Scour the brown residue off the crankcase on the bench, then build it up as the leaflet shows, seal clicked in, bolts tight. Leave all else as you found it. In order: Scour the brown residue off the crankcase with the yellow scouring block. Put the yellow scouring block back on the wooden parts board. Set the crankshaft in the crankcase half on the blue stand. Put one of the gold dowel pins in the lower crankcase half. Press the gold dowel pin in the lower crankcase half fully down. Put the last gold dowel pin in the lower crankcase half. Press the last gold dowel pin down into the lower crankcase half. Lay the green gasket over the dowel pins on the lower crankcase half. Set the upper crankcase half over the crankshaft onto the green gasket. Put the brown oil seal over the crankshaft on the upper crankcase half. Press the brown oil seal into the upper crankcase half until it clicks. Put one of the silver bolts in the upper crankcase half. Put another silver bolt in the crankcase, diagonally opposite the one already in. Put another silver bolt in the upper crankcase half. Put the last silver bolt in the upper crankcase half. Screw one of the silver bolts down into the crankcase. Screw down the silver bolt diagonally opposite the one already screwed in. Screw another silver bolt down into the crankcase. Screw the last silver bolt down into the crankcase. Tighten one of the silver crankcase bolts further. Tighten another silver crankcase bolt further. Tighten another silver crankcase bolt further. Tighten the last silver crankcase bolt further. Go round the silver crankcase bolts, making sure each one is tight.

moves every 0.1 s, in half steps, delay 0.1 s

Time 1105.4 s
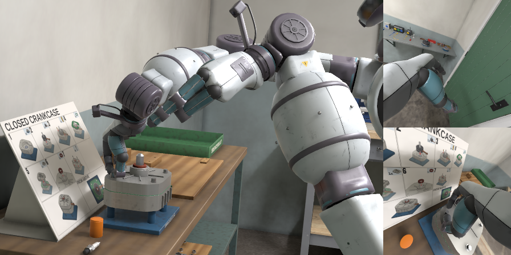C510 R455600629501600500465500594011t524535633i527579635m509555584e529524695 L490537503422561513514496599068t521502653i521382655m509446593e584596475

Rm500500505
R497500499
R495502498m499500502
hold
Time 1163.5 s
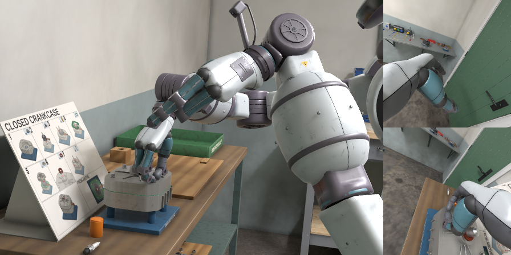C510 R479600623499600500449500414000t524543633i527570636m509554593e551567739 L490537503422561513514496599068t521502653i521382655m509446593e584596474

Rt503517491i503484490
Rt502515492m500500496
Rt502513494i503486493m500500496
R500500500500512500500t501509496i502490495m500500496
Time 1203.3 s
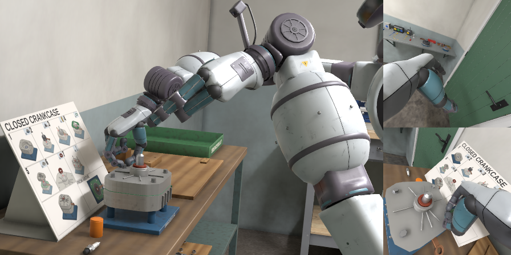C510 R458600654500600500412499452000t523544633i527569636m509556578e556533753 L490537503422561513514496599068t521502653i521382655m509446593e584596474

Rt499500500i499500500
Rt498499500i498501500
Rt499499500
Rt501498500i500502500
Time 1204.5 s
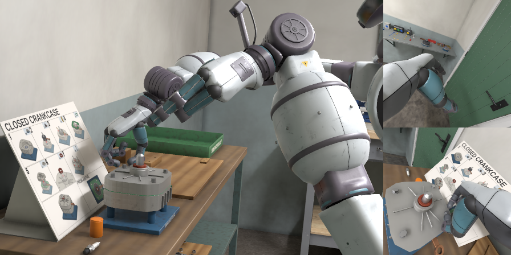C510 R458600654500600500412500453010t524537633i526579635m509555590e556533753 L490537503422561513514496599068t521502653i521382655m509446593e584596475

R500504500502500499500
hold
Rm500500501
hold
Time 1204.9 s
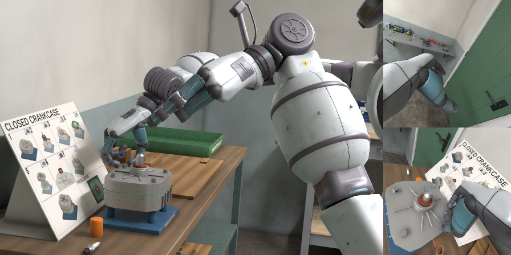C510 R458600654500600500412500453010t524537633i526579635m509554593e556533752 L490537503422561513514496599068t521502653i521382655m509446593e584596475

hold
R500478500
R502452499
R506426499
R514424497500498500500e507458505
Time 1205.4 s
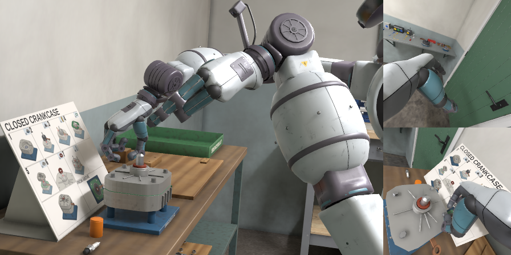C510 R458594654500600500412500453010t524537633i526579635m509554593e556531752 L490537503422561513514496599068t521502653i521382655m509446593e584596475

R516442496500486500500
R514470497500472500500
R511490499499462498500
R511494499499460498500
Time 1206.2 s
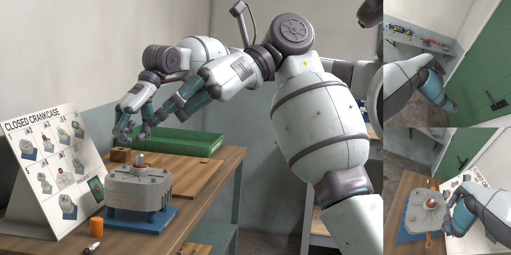C510 R464583653499600500438500421010t524537633i526579635m509554593e558530754 L490537503422561513514496599068t521502653i521382655m509446593e584596474

R519502494499462498500
R519502494500462500500
R520500496500460500500e493516492
R520500496500460500500e492514490
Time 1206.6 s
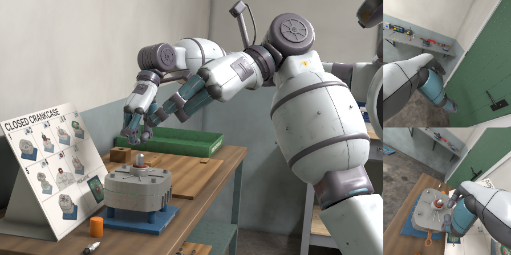C510 R468583652499600500462500408010t524537633i526579635m509554593e557534753 L490537503422561513514496599068t521502653i521382655m509446593e584596475

R520500496499460498500e488514486
R519500494499462498500
R519500494499462498500
R519500494502462499500
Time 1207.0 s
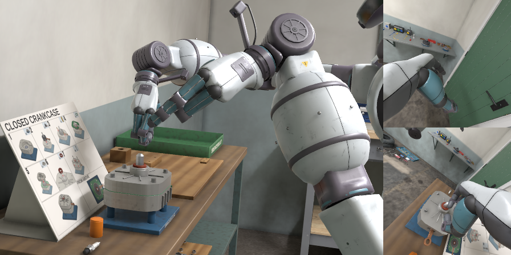C510 R472583650499600499489499401010t524537633i526579635m509554593e555537751 L490537503422561513514496599068t521502653i521382655m509446593e584596474

R520502496502462499500
R519500494502460499500e483504477
R519500494500460500500e482502476
R519500494502462499500e482502476
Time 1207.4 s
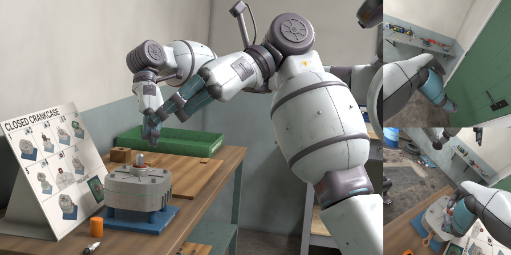C510 R476583649499600499517500401010t524537633i526579635m509554593e552540747 L490537503422561513514496599068t521502653i521382655m509446593e584596474

R519500494502462499500e481504474
R519502494502460499500e480504472
R518502495500460500500e484504475
R518504495501462497500e483502473
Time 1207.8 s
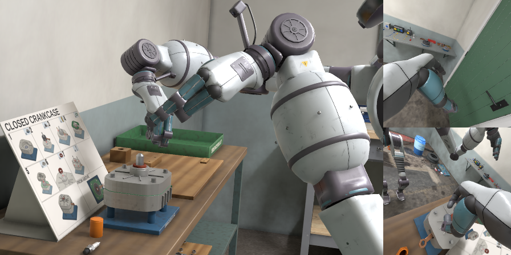C510 R480583648499600499543500410010t524537633i526579635m509554593e549541743 L490537503422561513514496599068t521502653i521382655m509446593e584596474

R514506497502462499500e482502471
R513506495502462499500e482500471
R511508496502466499500
R510508497502472499500
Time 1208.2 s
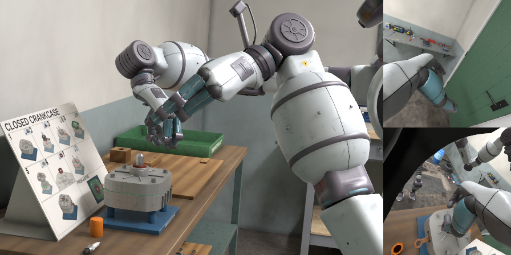C510 R483584647500600499565500424010t524537633i526579635m509554593e545541737 L490537503422561513514496599068t521502653i521382655m509446593e584596475

R511518496500482500500
R514530497500490500500
R512542498
R506546499e504520503
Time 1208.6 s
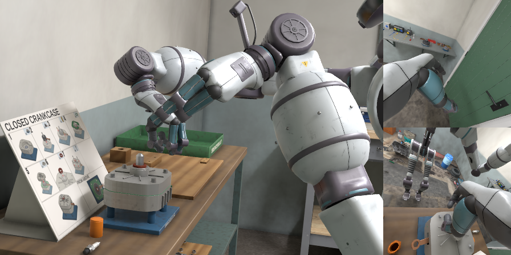C510 R486589647500600499574500433010t524537633i526579635m509554593e544544735 L490537503422561513514496599068t521502653i521382655m509446593e584596474

R502546499e503516501
R500538500
R500520500
hold
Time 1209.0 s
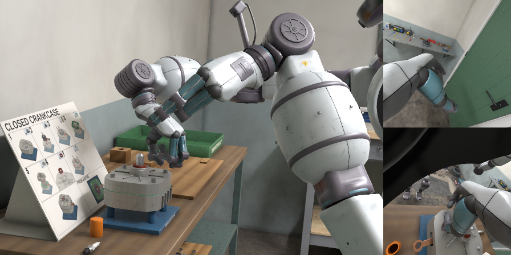C510 R486597646500600500574500433010t524537633i526579635m509554593e544547735 L490537503422561513514496599068t521502653i521382655m509446593e584596475

hold
R500500500
hold
R500504500
R500508500
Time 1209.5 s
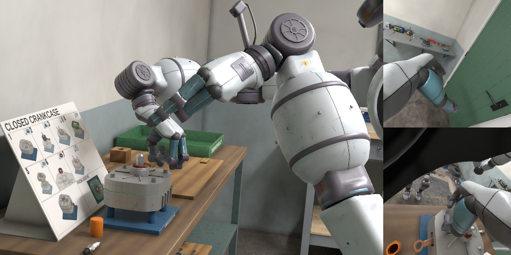C510 R486597646500600500574500433010t524537633i526579635m509554593e544548735 L490537503422561513514496599068t521502653i521382655m509446593e584596475

R500512500502498499500
R498512501
R498510501
hold
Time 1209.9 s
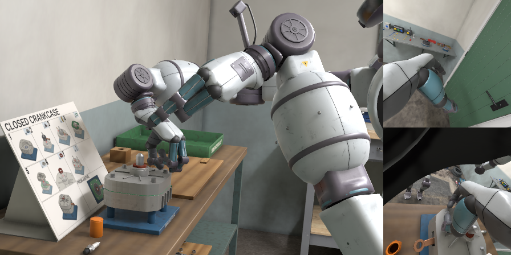C510 R486599647500600500574500433010t524537633i526579635m509554593e544549734 L490537503422561513514496599068t521502653i521382655m509446593e584596475

hold
hold
hold
R502500499
hold
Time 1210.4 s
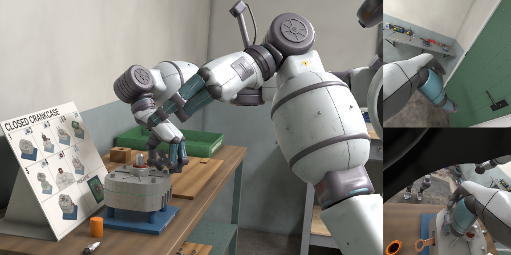C510 R486600647500600500574500433010t524537633i526579635m509554593e544549734 L490537503422561513514496599068t521502653i521382655m509446593e584596475

hold
hold
R498502501498502501500t500503500i500497500
Rt500505500i500496500
Ri500496500
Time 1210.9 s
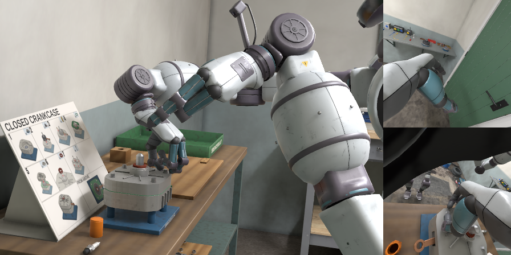C510 R486600647500600500574500433009t524537633i526579635m509554593e544549735 L490537503422561513514496599068t521502653i521382655m509446593e584596475

R501500502500502500500t500503500i500496500
Rt500502500i500496500
R500500500500506500500t500502500i500496500
R500498500500520500500t500503500i500495500
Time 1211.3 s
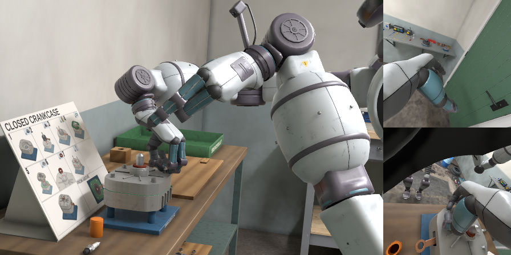C510 R486600647500600500573500432001t524542633i527573635m509554593e545550735 L490537503422561513514496599068t521502653i521382655m509446593e584596475

R498498501499536498500t500504500i500495500e520500532
R500500500499528498500t500499500i500498500
R500500500500512500500t501505497i501495497m500500498
Rt502512494i502489493m500499496
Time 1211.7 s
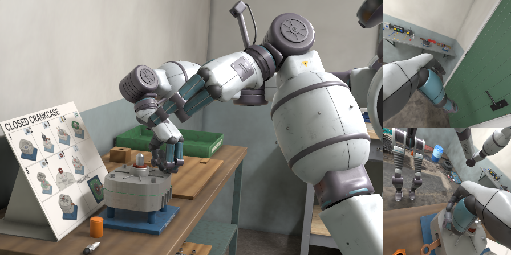C510 R486600647500600500560500420000t523543634i527570636m509554593e547550739 L490537503422561513514496599068t521502653i521382655m509446593e584596475

Rt503517491i503485490
Rm500500496
R500500500500510500500t503517492i503483490m500500496
R500500500500530500500m500500496
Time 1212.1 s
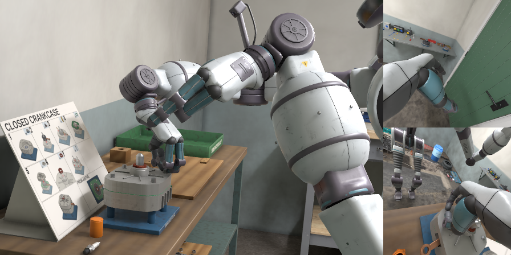C510 R486600647500600500560500420000t525545632i531569635m509554588e547550740 L490537503422561513514496599068t521502653i521382655m509446593e584596474

R500500500498534501500m500500496
R500500500498522501500m500500496
hold
Rt505517491m500500496
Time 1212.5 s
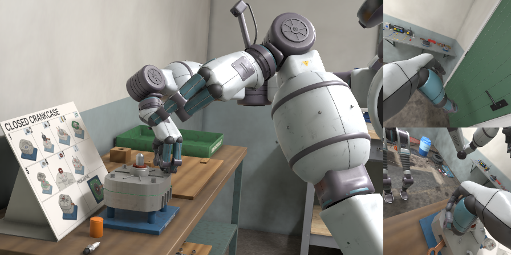C510 R486600647500600500545500410000t522545633i528569636m509554583e551550744 L490537504422561513514496599068t521502653i521382655m509446593e584596475

hold
R497502499500502500500
R497502499500520500500m500502499e511492515
R497502499500534500500
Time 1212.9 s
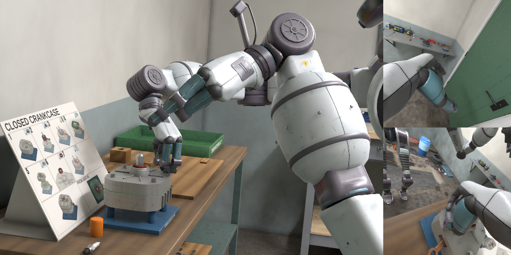C510 R486600647500600500543500410000t523545633i528569636m509554580e551550744 L490537503422561513514496599068t521502653i521382655m509446593e584596475

R497502499500530500500
hold
hold
hold
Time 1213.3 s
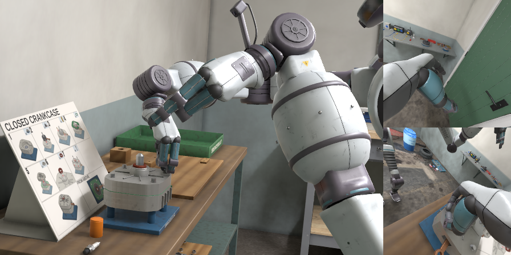C510 R486600647500600500528500404000t522545633i528569636m509556579e554549748 L490537503422561513514496599068t521502653i521382655m509446593e584596475

R496502497500520500500
R496502497500536500500
R496502497500530500500
R497502499500514500500
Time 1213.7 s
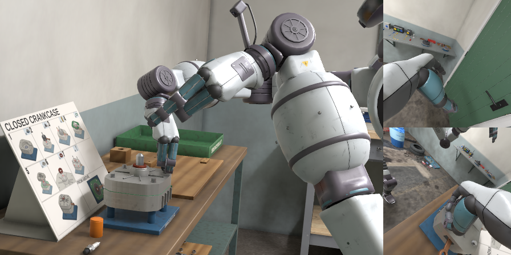C510 R486600647500600500514500401000t521545633i528569636m509556579e556549751 L490537503421561513514496599068t521502653i521382655m509446593e584596475

R496502497
hold
Rt508518491m500500499
R500500500500500500500
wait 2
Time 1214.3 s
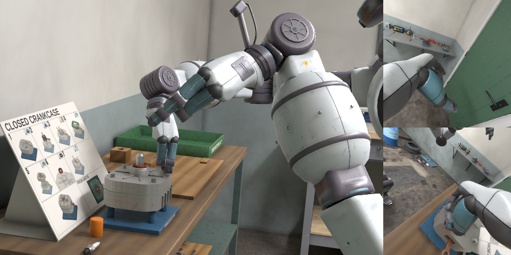C510 R486600647500600499511499401000t522545633i528569636m509556579e557549752 L490537503422561513514496599068t521502653i521382655m509446593e584596475

hold
R500500500500500500500
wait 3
Rt506513494i502488492
Rt501504499i500496498
Rt500499500i499500500
Ri499501500
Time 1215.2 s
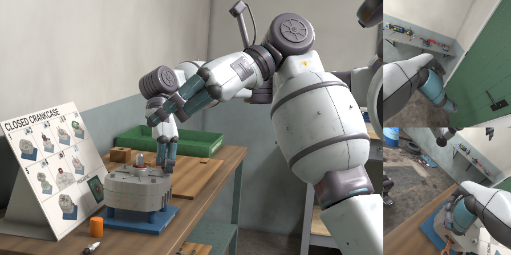C510 R486600647501600499512499401000t522545633i529569636m509556578e557549752 L490537503422561513514496599068t521502653i521382655m509446593e584596475

Rt500498500i500501500
Ri500502500
Rt500496500i500504500
Rt501492500i499508499m500499505
Rt502492500i499508499m500498509
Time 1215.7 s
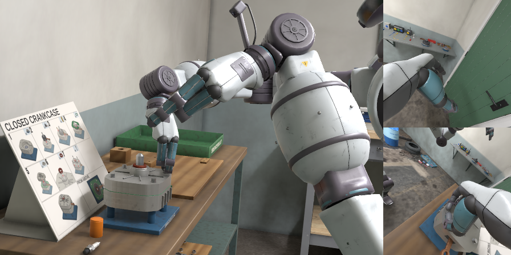C510 R486600647500600499512499401001t522542633i528572636m509556578e557549752 L490537503422561513514496599068t521502653i521382655m509446593e584596475

Rt502496500i498506499m500499510
Rt502501500i499502500m500500508
Rt501502500m499500506
hold
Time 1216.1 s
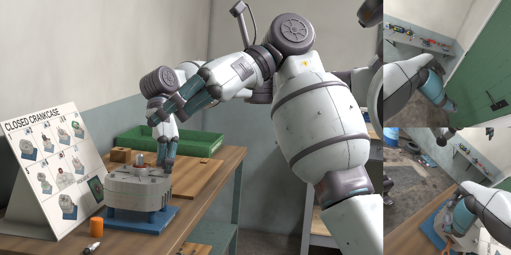C510 R486600647500600499512499401011t524535633i526579635m509554588e557549752 L490537503422561513514496599068t521502653i521382655m509446593e584596475

R497500499m500500502
R496500497500502500500
hold
hold
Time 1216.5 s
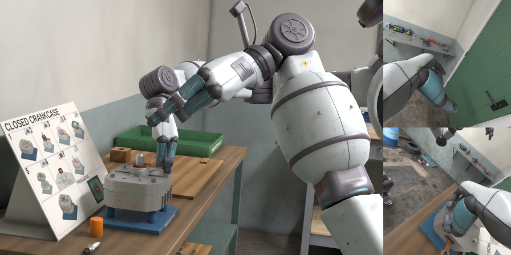C510 R486600647500600499511499401009t524537633i526579636m509554592e557549752 L490537503422561513514496599068t521502653i521382655m509446593e584596475

hold
hold
R501500502501496502500
R503500501501474502500
R502500499501450502500
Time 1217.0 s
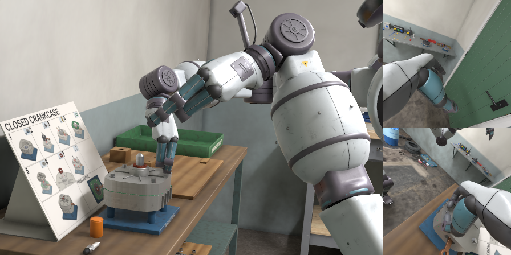C510 R486600647500600500513500401009t524537633i526579636m509554592e557549752 L490537503422561513514496599068t521502653i521382655m509446593e584596475

R501502497500434500500e459504447
R499502498502436499500
R501500497502464499500
R502502499502494499500
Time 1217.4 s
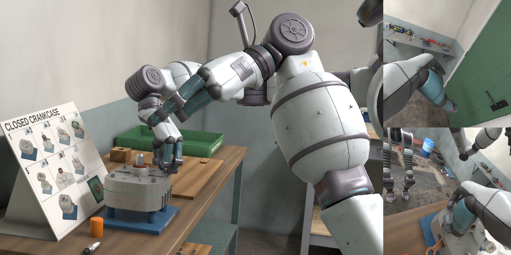C510 R486600647499600500552500415009t524537633i526579636m509554592e550550743 L490538503422561513513496599068t521502653i521382655m509446593e584596475

R501500502502506499500
hold
R500500500
hold
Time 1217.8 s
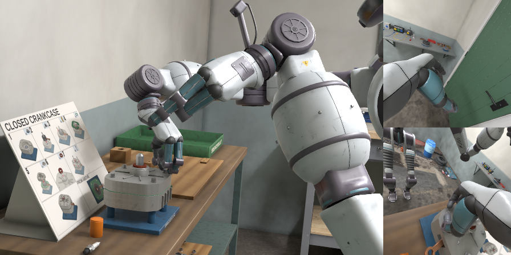C510 R486600647500600500550500414009t524537633i526579636m509554592e550550742 L490537503422561513514496599068t521502653i521382655m509446593e584596475

hold
R500500500500502500500t500503500i500496500
R500502500t500504500i500495500
R499502498500502500500t500504500i501495500
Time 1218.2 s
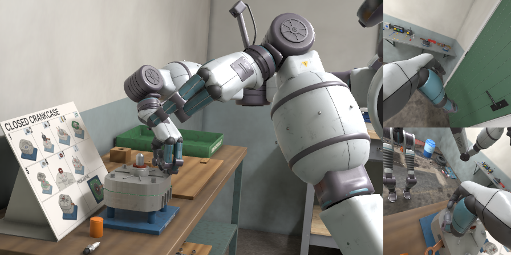C510 R486600647500600500550500413007t524538633i526577636m509554592e550550742 L490537503422561513514496599068t521502653i521382655m509446593e584596475

R499502498499502498500t500503500i501495500
Rt500503500i501495500
R500500500500506500500t500503500i500495500
R500498500501522502500t500498500i500495500
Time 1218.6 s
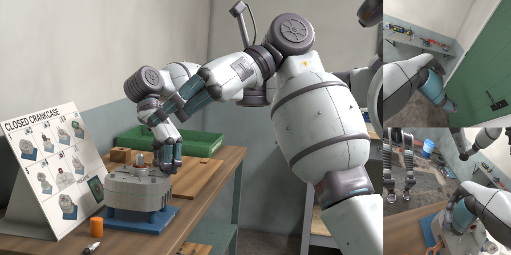C510 R486600647500600500549500413000t524542634i527571636m509554592e550551742 L490537503422561513514496599068t521502653i521382655m509446593e584596475

R502498499500534500500i500495500e522494531
R501500502498528501500t500507497i501494497m500500499
Rt502515493i503489492m500500496
Rt503521490i504483488
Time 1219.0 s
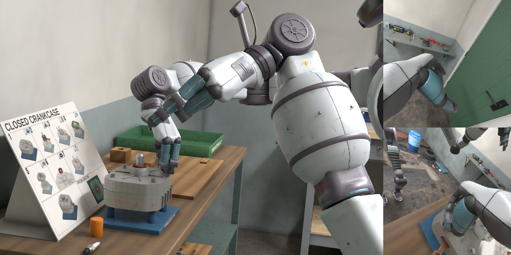C510 R486600646500600500532500405000t524542633i527568636m509554592e553550747 L490537503422561513514496599068t521502653i521382655m509446593e584596475

Rm500500496
Ri502482488m500500496
R500500500500510500500m500500496
R500500500500528500500m500500496
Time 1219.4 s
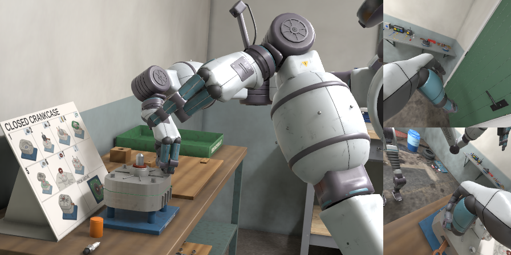C510 R486600647500600500532500405000t524543633i528568636m509554586e553550747 L490537503422561513514496599068t521502653i521382655m509446593e584596475

R501500502500532500500m500500496
R501500502500520500500
Rm500500496
hold
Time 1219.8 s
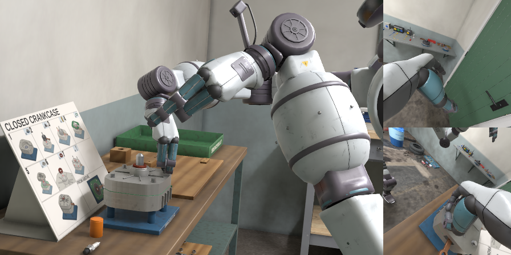C510 R486600647500600500516500401000t523543633i529568636m509554582e556550751 L490537503422561513514496599068t521502653i521382655m509446593e584596475

hold
R500500500500520500500m500502498
R500500500500536500500e521486525
R500500500500530500500
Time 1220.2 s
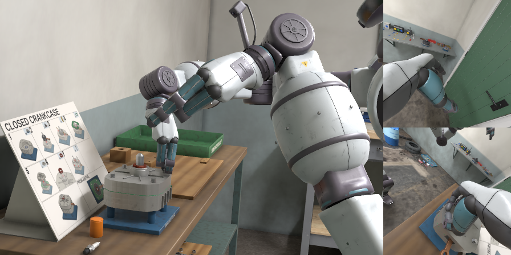C510 R486600647500600500508500400000t522543633i529568636m509555579e557550752 L490537503422561513514496599068t521502653i521382655m509446593e584596475

hold
hold
hold
hold
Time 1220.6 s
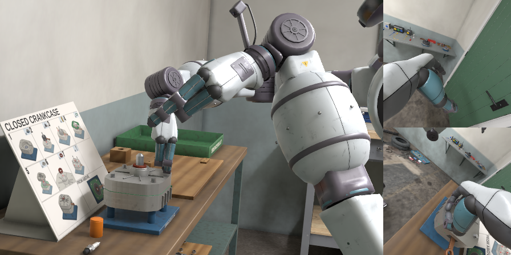C510 R486600647500600500499500400000t521544633i529568636m509556578e559548754 L490537503422561513514496599068t521502653i521382655m509446593e584596475

R498500501500520500500
R498500501500536500500
R498500501500530500500t507519490
hold
